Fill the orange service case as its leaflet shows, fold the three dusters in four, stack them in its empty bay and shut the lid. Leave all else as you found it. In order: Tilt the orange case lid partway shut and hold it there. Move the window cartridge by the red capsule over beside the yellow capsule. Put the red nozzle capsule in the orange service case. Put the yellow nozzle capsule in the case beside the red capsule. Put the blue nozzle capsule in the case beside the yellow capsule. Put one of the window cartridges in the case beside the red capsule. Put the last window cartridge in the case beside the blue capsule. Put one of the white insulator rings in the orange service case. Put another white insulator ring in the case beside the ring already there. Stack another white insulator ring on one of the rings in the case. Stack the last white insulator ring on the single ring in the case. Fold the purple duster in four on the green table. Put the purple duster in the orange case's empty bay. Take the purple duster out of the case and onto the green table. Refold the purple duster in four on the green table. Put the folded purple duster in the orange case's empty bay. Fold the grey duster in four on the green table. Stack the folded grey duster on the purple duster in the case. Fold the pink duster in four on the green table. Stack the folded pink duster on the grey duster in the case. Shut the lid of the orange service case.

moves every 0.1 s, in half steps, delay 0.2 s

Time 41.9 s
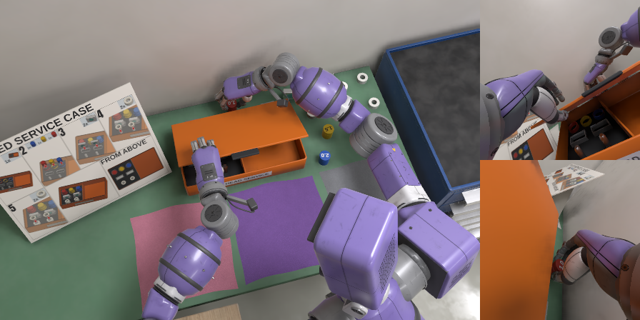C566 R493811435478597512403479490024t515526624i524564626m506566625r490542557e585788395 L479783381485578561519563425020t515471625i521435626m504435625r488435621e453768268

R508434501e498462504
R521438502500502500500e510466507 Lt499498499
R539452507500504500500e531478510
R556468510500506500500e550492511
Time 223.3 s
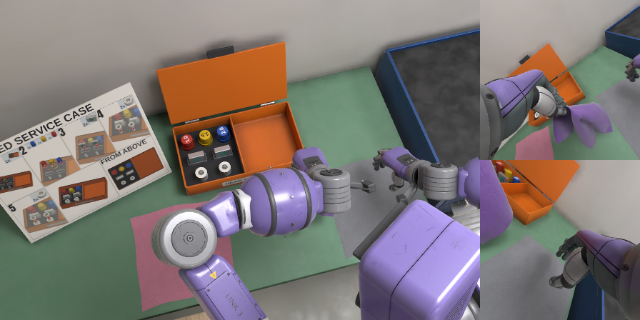C566 R593797370499600501461498592048t515515625i524578625m506579625r490540566e675730330 L540762356499600501524502403000t514463626i520451625m504450626r487453622e478695302

hold
hold
hold
hold
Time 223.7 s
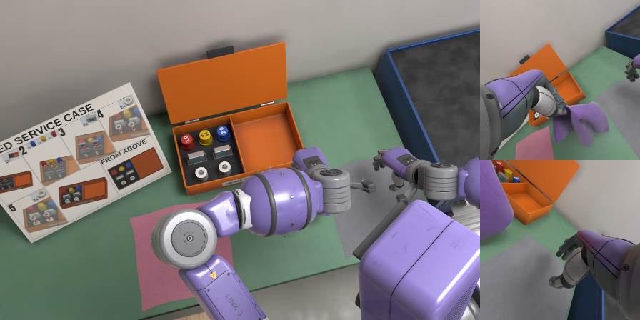C566 R593797370499600501461498592048t515515625i524578625m506579625r490540566e675730330 L540762356499600501524502403000t514463626i520451625m504450626r487453622e478695302

hold
hold
hold
hold
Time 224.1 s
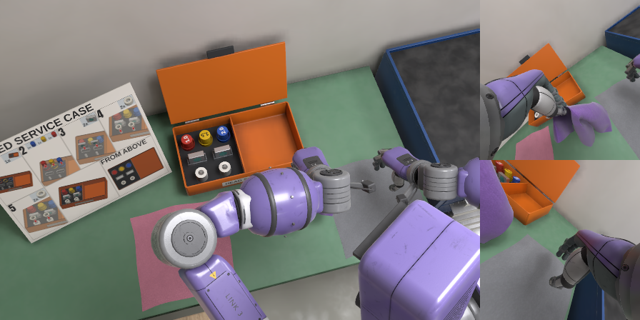C566 R593797370499600501461498592048t515515625i524578625m506579625r490540566e675730330 L540762356499600501524502403000t514463626i520451625m504450626r487453622e478695302

hold
hold
hold
hold
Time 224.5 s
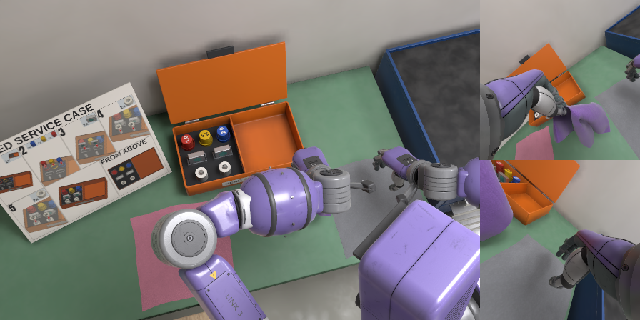C566 R593797370499600501461498592048t515515625i524578625m506579625r490540566e675730330 L540762356499600501524502403000t514463626i520451625m504450626r487453622e478695302

hold
hold
hold
hold
hold
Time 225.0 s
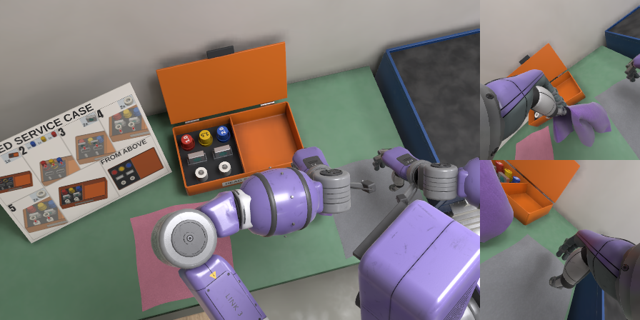C566 R593797370499600501461498592048t515515625i524578625m506579625r490540566e675730330 L540762356499600501524502403000t514463626i520451625m504450626r487453622e478695302

L501512492
L503526483
L502534482
L499534481
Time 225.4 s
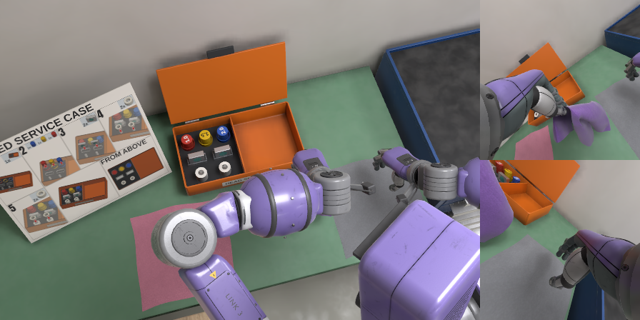C566 R593797370499600501461498592048t515515625i524578625m506579625r490540566e675730330 L540764354499600501524502403000t514463626i520451625m504450626r487453622e478697303

L491534484
L484534487
L479532488e485512493
L478530489
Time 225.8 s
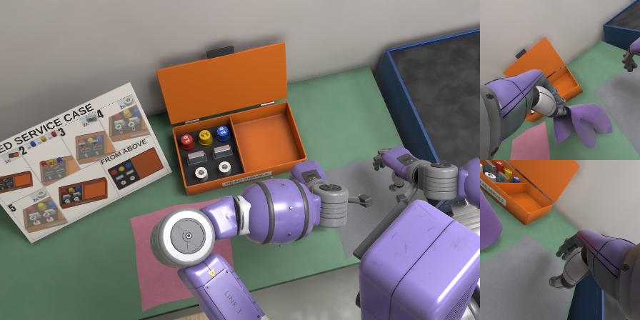C566 R593797370499600501461498592048t515515625i524578625m506579625r490540566e675730330 L538771351499600501524502403000t514463626i520451625m504450626r487453622e476701303

L477530492
L475530493
L474530491
L474530491
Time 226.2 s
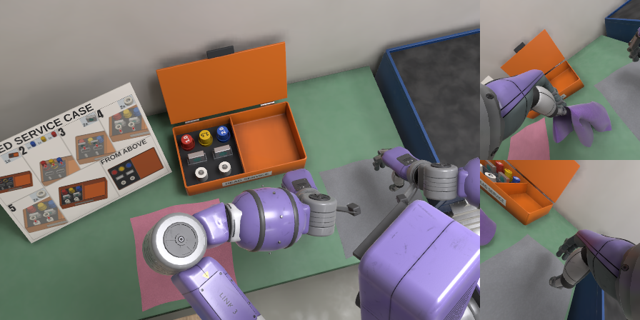C566 R593797370499600501461498592048t515515625i524578625m506579625r490540566e675730330 L533778349499600501524502403000t514463626i520451625m504450626r487453622e472704301

L475528493
L477528492
L476530490
L474530491e484514487
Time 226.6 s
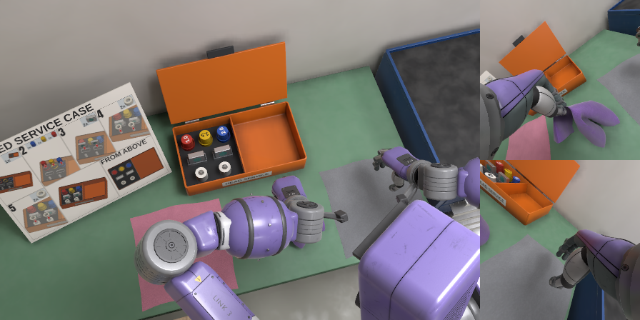C566 R593797370499600501461498592048t515515625i524578625m506579625r490540566e675730330 L528784347499600501524501403000t514463626i520451625m504450626r487453622e468708299

L474528491e485512486
L475528493
L475528493
L475530493
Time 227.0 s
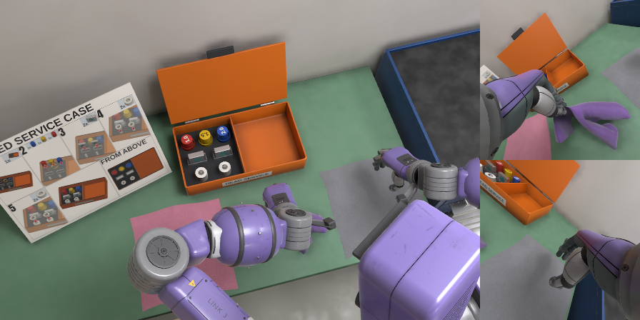C566 R593796370499600502461498592048t515515625i524578625m506579625r490540566e675730330 L523790345499600501523502403000t514463626i520451625m504450626r487453622e464712296

L474530491
L474530491
L475528493
L474528494
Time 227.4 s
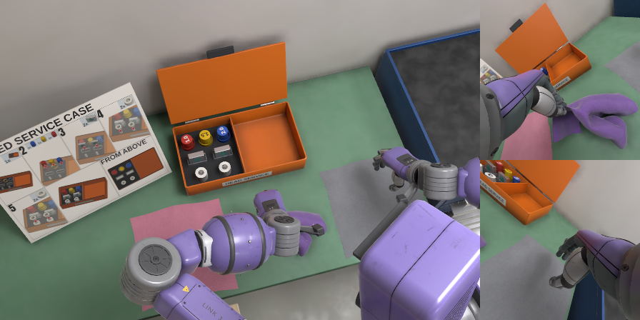C566 R593797370499600501461498592048t515515625i524578625m506579625r490540566e675730330 L517797343499600501524501403000t514463626i520451625m504450626r487453622e460716292

L474530494
L475530493
L475530493e484534477
L478532493
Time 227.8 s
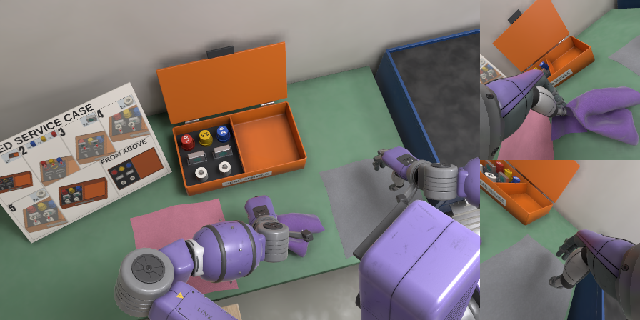C566 R593797370499600501461498592048t515515625i524578625m506579625r490540566e675730330 L512803342499600501524501403000t514463626i520451625m504450626r487453622e457721288

L479532495
L480532497
L482534495e491532484
L487534495e491538480
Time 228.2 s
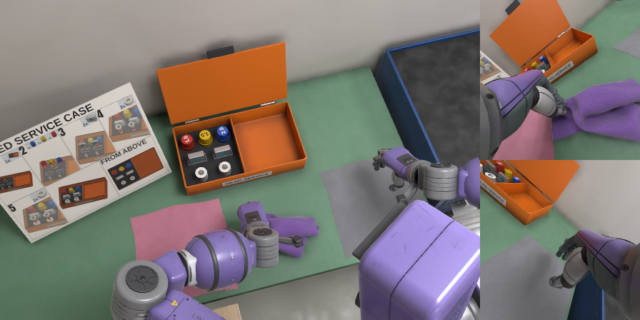C566 R593797370499600501461498592048t515515625i524578625m506579625r490540566e675730330 L508809341499600501524501403000t514463626i520451625m504450626r487453622e454727285

L490522497e494528485
hold
hold
hold
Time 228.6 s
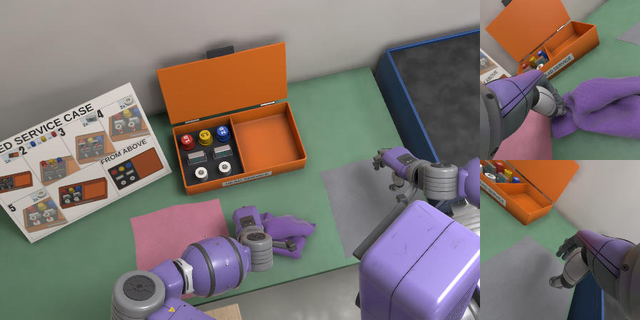C566 R593797370499600501461498592048t515515625i524578625m506579625r490540566e675730330 L506814341499600501524501403000t514463626i520451625m504450626r487453622e453732282

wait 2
Lt503483494i500507497m500502498r500497500
Lt502497497i501494501m500491500r500492500
Lt501512499i501482502m500482500r499477501
Lt501518499i500479501m500478501r499475500
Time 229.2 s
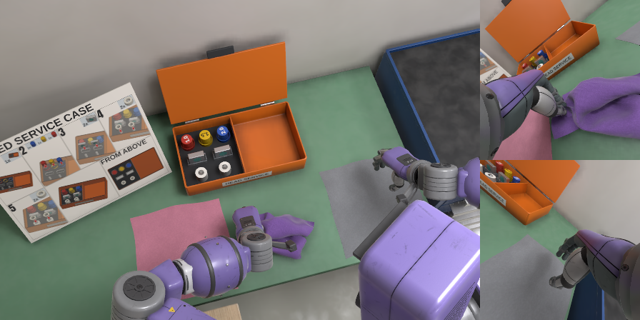C566 R593797370499600501461498592048t515515625i524578625m506579625r490540566e675730330 L506814341499600501524501403000t514463625i521451625m504448625r487451622e453732282

Lt501518500i500479499m500484500r501482500
Lr501491499
Lt500503500
Lm500499500
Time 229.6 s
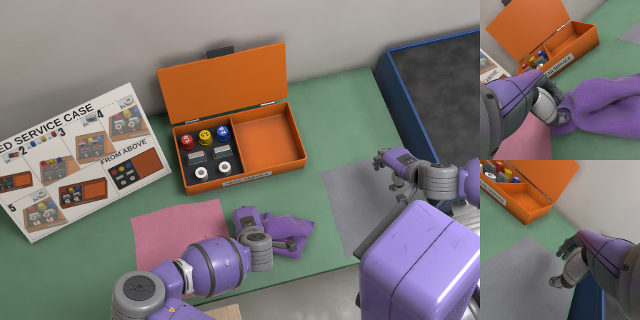C566 R593797370499600501461498592048t515515625i524578625m506579625r490540566e675730330 L506814341499600501524501403038t515480624i521427626m504427625r488426622e453732282

hold
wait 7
L494472499
L487444499
L476438497
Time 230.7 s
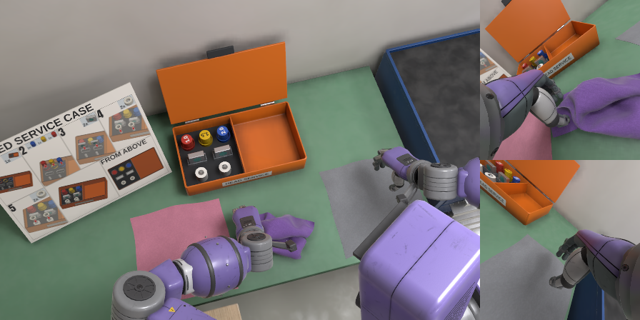C566 R593797370499600501461498592048t515515625i524578625m506579625r490540566e675730330 L506814341499600501524501403040t515481625i521425626m504426625r488425621e453731281

L464448494e482460457
L451462490
L442476487
L436482486
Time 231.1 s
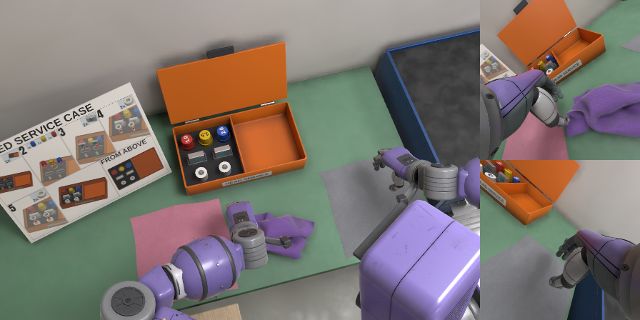C566 R593797370499600501461498592048t515515625i524578625m506579625r490540566e675730330 L499802340499600502524502403040t515481625i521425626m504426625r488425621e449723272

L434486486e484506426
L431486485
L438490485
L459492490
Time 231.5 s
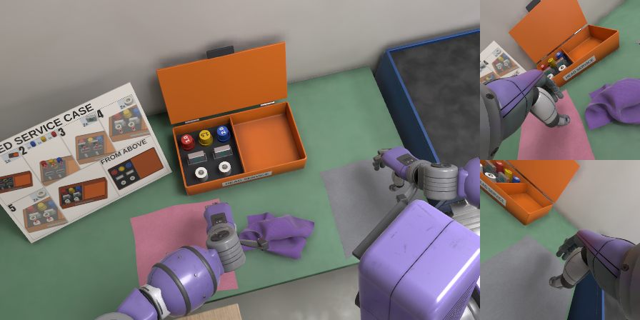C566 R593797370499600501461498592048t515515625i524578625m506579625r490540566e675730330 L484798336499600501523501403040t515481625i521425626m504426625r488425621e445724256

hold
L498500501
hold
R496500498 L504500502t500502500i500498500m500498500r500498500
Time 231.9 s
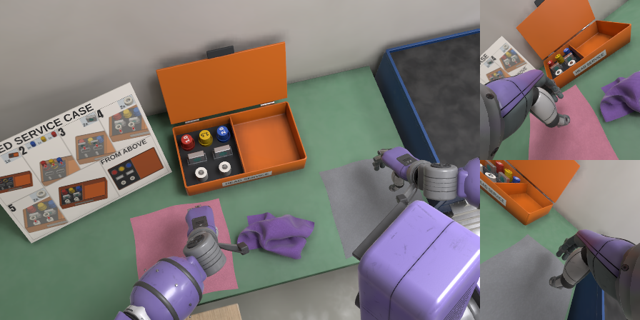C566 R593797370499600501461498592048t515515625i524578625m506579625r490540566e675730330 L479797335499600501523501403040t515481625i521425626m504426625r488425621e445724251

R477500485494502502500 L516500506494500499500t500504500i500496500m500496500r500496500
R456500470488504504500 L531502512489500498500
R446498462485506503500 L537504518486498498500
R443498457484506502500 L540506518485498496500
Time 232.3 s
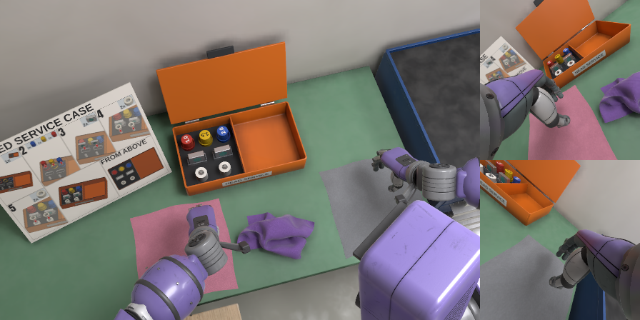C566 R588797367498600497462502593048t515515625i524578625m506579625r490540566e672730333 L482797336500600498524498403046t515484625i521422626m504423625r487422621e445723256

R443500457484506502500 L540504516487500495500
R445500460485506503500e445496546 L539504514487500495500e515484556
R445498460485508503500 L540504516488500496500
R444498459485508503500 L542504517486500498500
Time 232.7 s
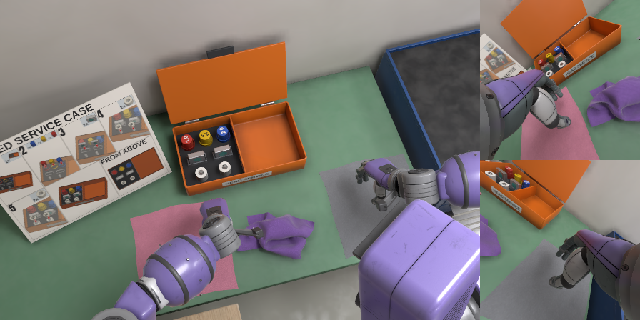C566 R576796358496599486467511594048t515515625i524578625m506579625r490540566e661730344 L491798339503599487524487404048t515485625i521422626m504422625r487421621e448721268

R444500459485506503500 L539506517485500496500
R445502460482506503500 L538510515485500496500
R442506463482506503500 L536512513485500496500
R441512466483506504500e438508527 L536518513485500496500
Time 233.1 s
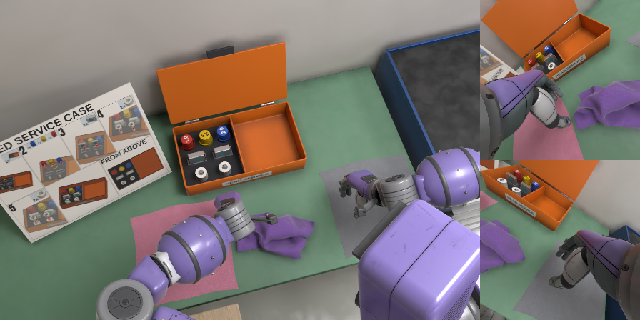C566 R564796349493597475471522593048t515515625i524578625m506579625r490540566e649731352 L499799342506597477524476406048t515485625i521422626m504422625r487421621e452719280

R443522472482508505500e442512522 L534524513487500495500
R446532479481508504500 L530526511488500496500
R448540485479508505500 L529530509486500498500
R452538487482508505500 L524528510488500496500
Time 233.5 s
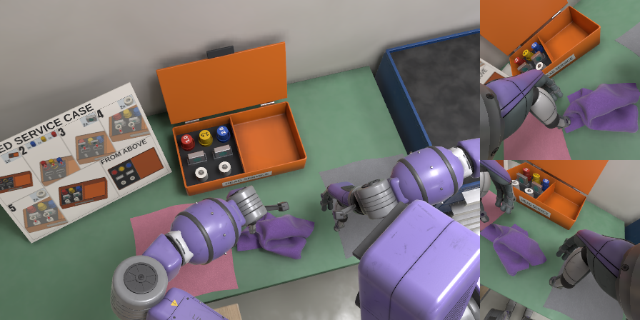C566 R553800343489593465475532592048t515515625i524578625m506579625r490540566e636734357 L506803344508594468523467409048t515485625i521422626m504422625r487421621e458721289

R471526494489506505500 L516518506
L506506501497500500500
hold
hold
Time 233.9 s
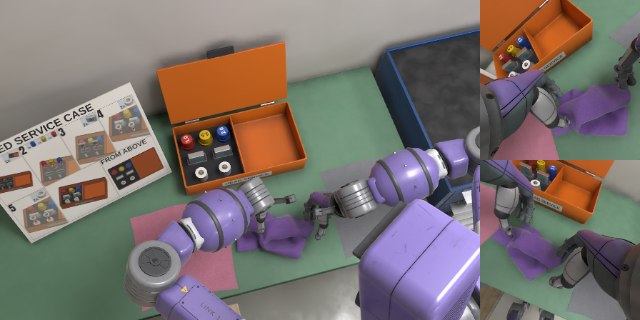C566 R545806340484588456478541589048t515515625i524578625m506579625r490540566e631739358 L510808345510591461522459411048t515485625i521422626m504422625r487421621e461723294

hold
R498500501
L498500501
L498500501
hold
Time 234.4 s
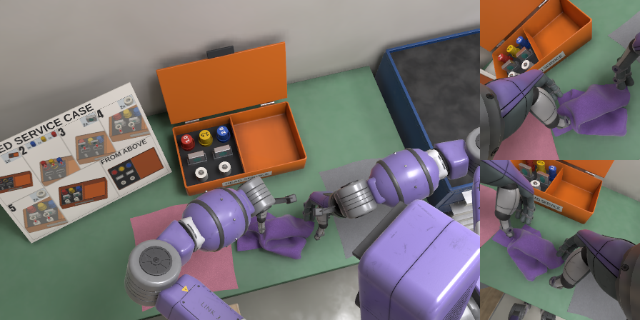C566 R545806340484588456478540589048t515515625i524578625m506579625r490540566e631739358 L510808345509591460522459411048t515485625i521422626m504422625r487421621e461723294

hold
R499516498 L500516500
R498534497 L499530498e503512505
R498544497 L499538498e505516507
R498540497 L500532500e503514505
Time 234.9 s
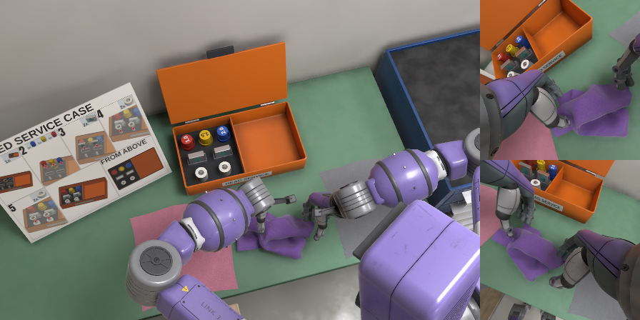C566 R545809340484588456478540589048t515515625i524578625m506579625r490540566e630741358 L510811345509591460522459412048t515485625i521422626m504422625r487421621e461725295

R499528498 L502526499
R500514500 L500514500
R500508500 L500508500
R500508500 L500508500
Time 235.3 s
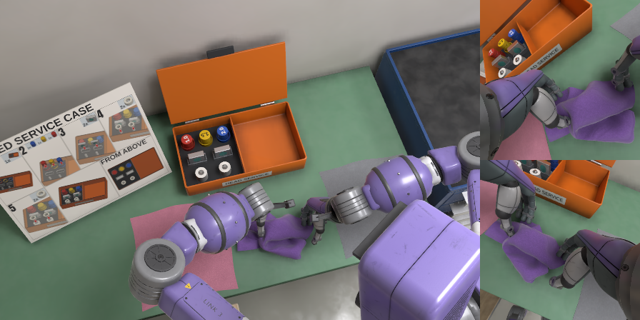C566 R544815340484588456478540589048t515515625i524578625m506579625r490540566e629744357 L510816345509591460522459411048t515485625i521422626m504422625r487421621e462727296

R501506509502498499500 L495504503502500499500
R502504516503498498500 L492502506503500500500
R501500522503500498500 L490502507
R501500522503500498500 L490502507503500500500
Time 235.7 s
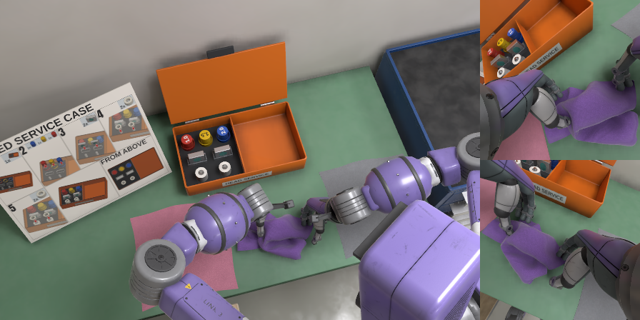C566 R545817341485589457478540589048t515515625i524578625m506579625r490540566e629745357 L509817346510592461522460411047t515485625i521423625m504422625r487421621e462728295

R501500522504498499500 L490502507503500500500i500498500
R501500522504498499500 L490502507503500500500
R501500522503500498500e497490502 L490502507504500502500i500497500
R501500522503500498500e495490503 L489502508
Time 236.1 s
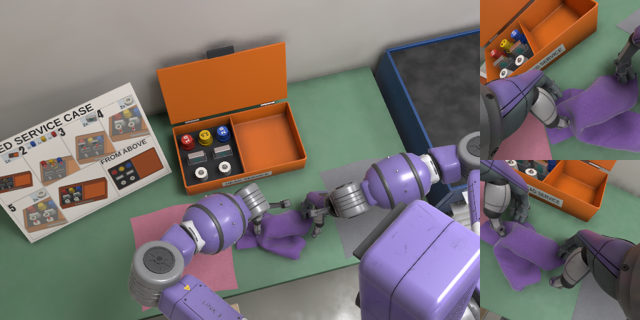C566 R545817346486590459477537590048t515515625i524578625m506579625r490540566e629744357 L507817348509593464522462410047t515485625i521423625m504422625r487421621e461728295

R501500522504498499500e497492502 L490502507503500500500i500497500
R501502522504498499500 L490502507503500500500i500497500
R501500522503500498500 L490502507503500500500
R501500522503500498500 L490502507503500500500i500497500
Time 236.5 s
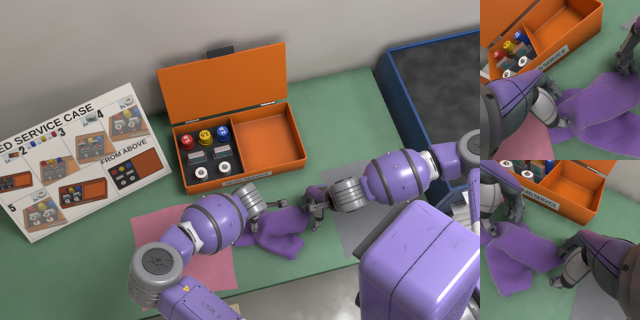C566 R545817350488591461477535591048t515515625i524578625m506579625r490540566e629742358 L505817349508594466523465409047t515485625i521422625m504422625r487421621e460728294

R501500522504500499500 L490502507503500500500
R499500520504500499500 L490502507503500500500
R501502522503498498500 L490502507503500500500i500497501
R501502522503498498500 L490502507503500500500
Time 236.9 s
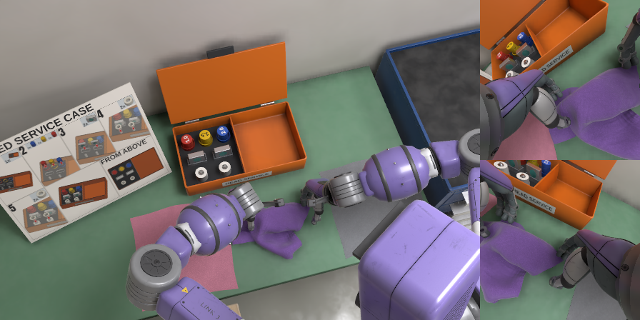C566 R545817355489592464477533592048t515515625i524578625m506579625r490540566e629742358 L503817351508594468523467408048t515485625i521422625m504422625r487421621e460729293

R501500522503500498500 L489502508504500502500i500497501
R501500522506500498500 L490502507
R499500520 L490504507
R499502520503498498500 L490504507503500500500
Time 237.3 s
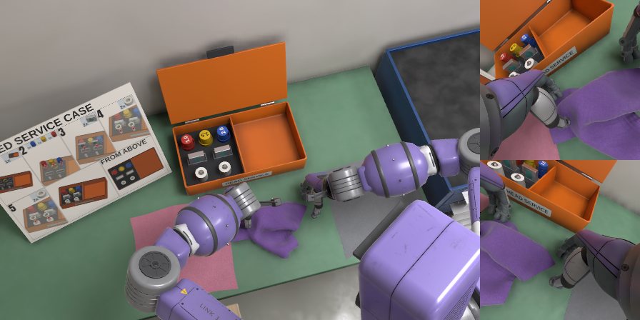C566 R546817360491594467477530592048t515515625i524578625m506579625r490540566e628741358 L501817352507595470523469408048t515485625i521422626m504422625r487421621e459729293

R501502522503498498500 L489504508i500496500
R501502522503500498500 L490504507503500500500
R501500522504500499500 L490504507
R501500519504498499500 L490502507501498502500
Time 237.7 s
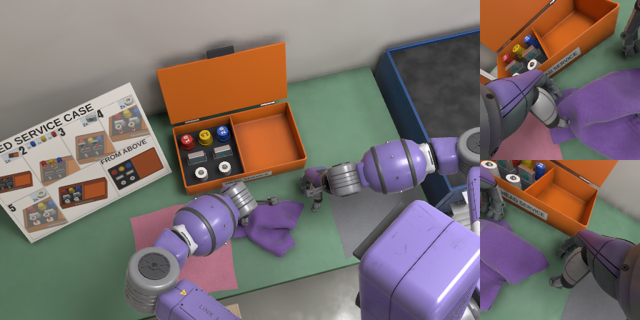C566 R546818364492595468477529593048t515515625i524578625m506579625r490540566e628741358 L499818354507596472523471407048t515485625i521422625m504422625r487421621e459729292

R501500512 L492502503501498502500
Li500496500e501494502
R498500501
hold
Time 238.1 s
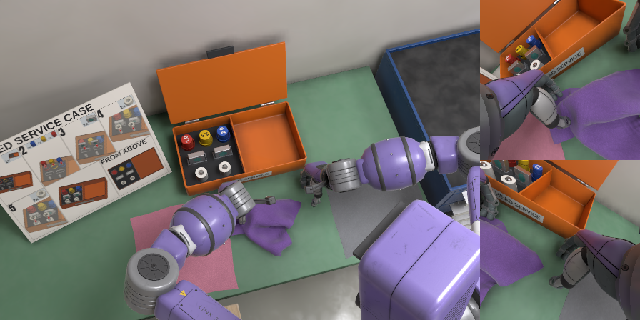C566 R546817367493595470476527593048t515515625i524578625m506579625r490540566e628741358 L497818355507596474524473407048t515485625i521421625m504422625r487421621e459729292

R500498500502500499500t500504500i500497500m500498500 Li500498500
R499486498509500496500t500506500i500495500m500495500 L500504500
R498474497517500493500t500506500e486480505
R487474489520502493500t500505500i500495500m500496500e473482507 L500504500
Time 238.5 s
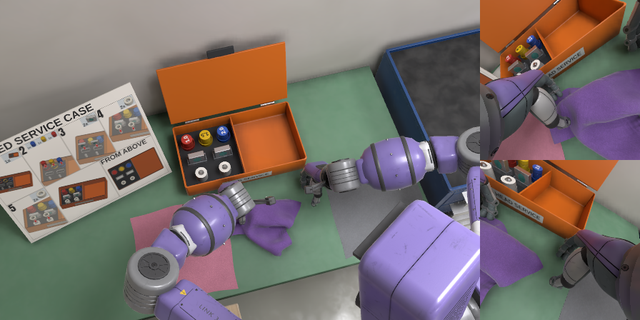C566 R546816367495597474477524594041t515519625i524575625m506575625r490540566e627740358 L498818355506596474524473407048t515485625i521421625m504422625r487421621e459729292

R479480481521504495500t500500499i500499500m500499500 Li500498501
R472492474519508496500t500504499i500498500m500498500
R466496473517512496500t500501500 Li500498501
R465502471515512497500t500502500m500499500
